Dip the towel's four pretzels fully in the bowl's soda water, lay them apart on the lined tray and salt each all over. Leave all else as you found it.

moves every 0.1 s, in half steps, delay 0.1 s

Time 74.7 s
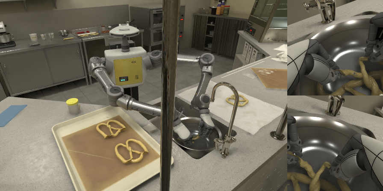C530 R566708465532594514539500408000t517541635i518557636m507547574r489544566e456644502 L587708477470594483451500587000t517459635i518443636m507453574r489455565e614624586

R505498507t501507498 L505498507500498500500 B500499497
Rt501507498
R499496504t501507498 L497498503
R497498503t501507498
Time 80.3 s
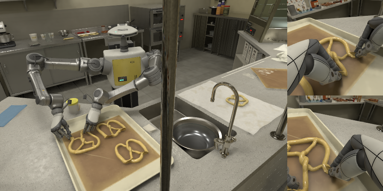C530 R390689461546588490478500402000t517541635i518557636m507547574r489544566e322606551 L410689475453588493485500599000t517459635i518443636m507453574r489455565e514621521

Rt498490500i498515501m500500505r500499505 Lt498510499i498486500m500500505r500501505
Rt498487500i498519501m500500506r500499505 Lt498513499i498483501m500500506r500501505
Rt498487500i498519500 Lt498512499i498481499r500500504
Rt499490499i500508499 Lt499506500i499492499
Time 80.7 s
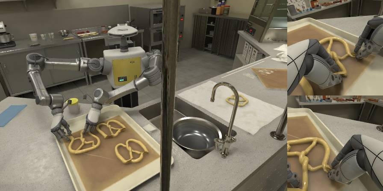C530 R389689461546588490478500402012t515530635i516570637m507547579r489543571e322606551 L410689475453588493485500599012t515470635i517430637m507453579r489456570e514621521

Rt500497499i500502499
Rt500501500
hold
hold
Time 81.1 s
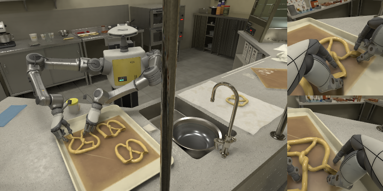C530 R390689461546588490478500402019t514525634i516575636m507547580r489543571e322606551 L410689475453588493485500599018t515473635i516425636m507453580r489456572e514621521

hold
hold
hold
hold
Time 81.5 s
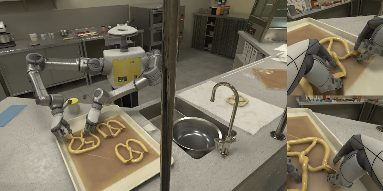C530 R390689461546588490478500402018t515526634i516575636m507547580r489543571e322606551 L410689475453588493485500599018t515473635i516425636m507453580r489456572e514621521

R500484503 L503482505e496482502
R494454500e499482513 L506454508
R486428509500500497500 L501428520
R475412526498500496500 L488412538499500504500
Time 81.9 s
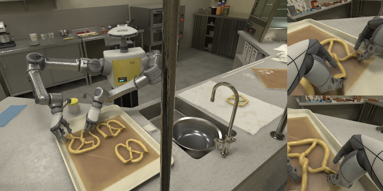C530 R389686461546588490478500402018t515526634i516575636m507547580r489543571e322604553 L410685475453588493485500599018t515473635i516425636m507453580r489456572e515617521

R484418539498498493500 L498418548499500507500
R521428540497496492500 L533428542499500507500e546458505
R566448528498494493500 L574448525498498506500e577466506
R600472510500492497500 L604472505e597482507
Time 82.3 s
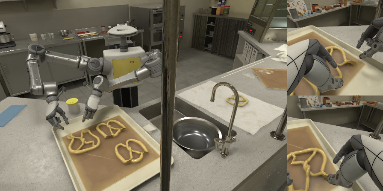C530 R389668468550586489480499402018t515526634i516575636m507547580r489543571e323593563 L413667484450586492485501599018t515473635i516425636m507453580r489456572e525605522

R613488498498490499500 L619490494499498502500e606492512
R615496496497490500500 L620498490498498499500
R613494498497490500500 L618496492
R613490500497492500500 L619494494498498499500e606498531
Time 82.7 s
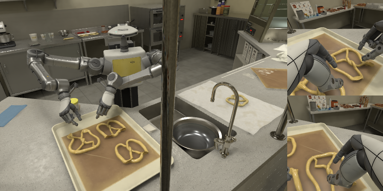C530 R408666467551586491485499401018t515526634i516575636m507547580r489543571e323601553 L433665483449585490483502599018t515473635i516425636m507453580r489456572e541604525

R615492499497492500500e537552402 L620494493e605496538
R616494497497490500500 L621496491500498500500e604496545
R615494496497490500500 L620496490500498500500e597500550
R612494496498492499500 L618496492498498499500e595498556
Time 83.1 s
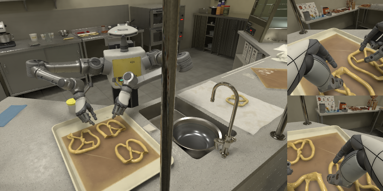C530 R432664467551586493492497400018t515526634i516575636m507547580r489543571e330612534 L458664481449585488482503598018t515473635i516425636m507453580r489456572e564603532

R610494498498492499500 L616494492498498499500e586496559
R612494499497492500500 L617496493498498499500e582500564
R615496499497492500500 L617498493497498500500e577502567
R616496497497492500500 L618498492497496500500
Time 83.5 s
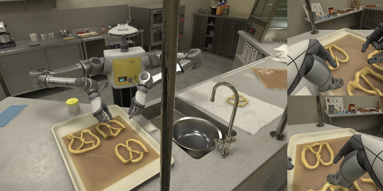C530 R455663465552585496498496400018t515526634i516575636m507547580r489543571e345620515 L482663478450585486481504598018t515473635i516425636m507453580r489456572e583603545

R613498498497490500500 L618498492
R610500498496490499500 L616500492e556494570
R610500498497492497500 L616500492497498500500e550494570
R610500498497492497500 L616500492
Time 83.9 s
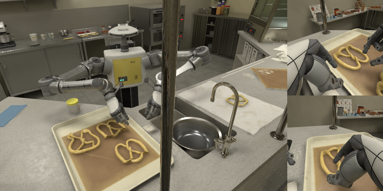C530 R481664464552585498506494400018t515526634i516575636m507547580r489543571e369627498 L509663476450585484479506598018t515473635i516425636m507453580r489456572e600602564

R613500498498492499500 L618502492498496499500
R613502498497492500500 L617500490
R612502496496492499500 L616502492497498500500
R612504496497492497500 L616504492497498500500e517490544
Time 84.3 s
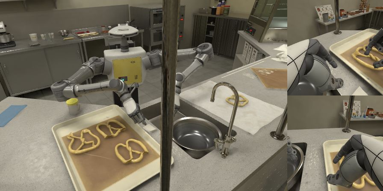C530 R502664464552585500511494401018t515526634i516575636m507547580r489543571e386629492 L531664474450585482477507597018t515473635i516425636m507453580r489456572e606602574

R612504496497492497500 L616504492498496499500e513482540
R609502497497492497500 L614502490498496499500e505478528
R609504497497490497500 L614502490
R610504495497490497500 L613502489498498499500
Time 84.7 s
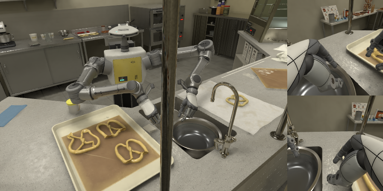C530 R526665463553585502517492402018t515526634i516575636m507547580r489543571e407630489 L555665472450585480475508597018t515473635i516425636m507453580r489456572e609599584

R610504495497492497500 L613504489498498499500
R609502497497492497500 L610506489498496499500
R602502496497492497500 L607500490497496497500e453434454
R589502495497494497500 L596496490497496497500e464464456
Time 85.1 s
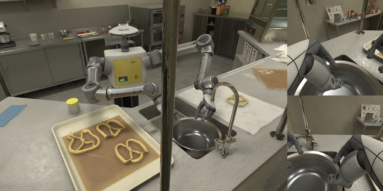C530 R550666462553585505524491403018t515526634i516575636m507547580r489543571e429631491 L579667469450584479474509596018t515473635i516425636m507453580r489456572e605588584

R565500495497496497500 L569500497e487498473
R533498499 L533502502
L507502504
hold
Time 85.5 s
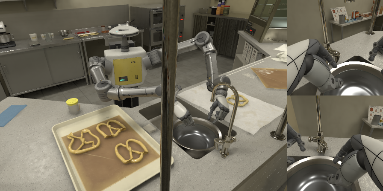C530 R565667461553585506527490404018t515526634i516575636m507547580r489543571e443631495 L595667468451584477473510596018t515473635i516425636m507453580r489456572e602584580

hold
hold
hold
R494498500 L496496502
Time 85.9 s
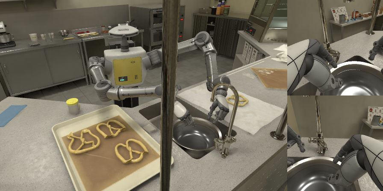C530 R564667461553584506527490404018t515526634i516575636m507547580r489543571e443631495 L594667467451584477473510596018t515473635i516425636m507453580r489456572e602584580

R490496502 L492494503
hold
hold
hold
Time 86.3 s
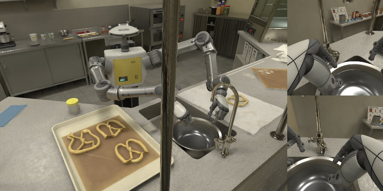C530 R563667461553584506527490404018t515526634i516575636m507547580r489543571e442631494 L594667468451584477473510596018t515473635i516425636m507453580r489456572e602584580

hold
B500503505
B499509517
B498518532
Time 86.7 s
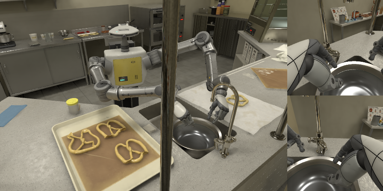C530 R564667462553584506527490404018t515526634i516575636m507547580r489543571e443631494 L595667468451584477472510596018t515473635i516425636m507453580r489456572e602584581

B496526547
B495532559
R503498505 B494537568
L497496503 B493540574
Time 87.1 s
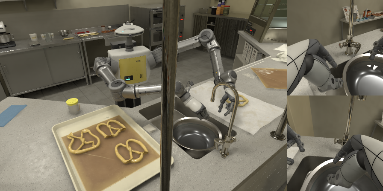C530 R592667480552584513539490409018t515526634i516575636m507547580r489543571e468631498 L622667490455584471461510591018t515473635i516425636m507453580r489456572e615584603

B493541575
B493540574
B494537568
B494532559
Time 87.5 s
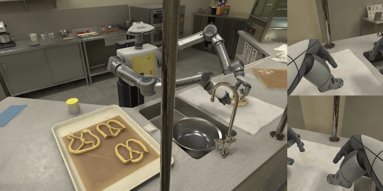C530 R639667524547585525560490420018t515526634i516575636m507547580r489543571e518631514 L665667541462584461440510580018t515473635i516425636m507453580r489456572e633584653

B496525547
B497517533
B499509517
hold
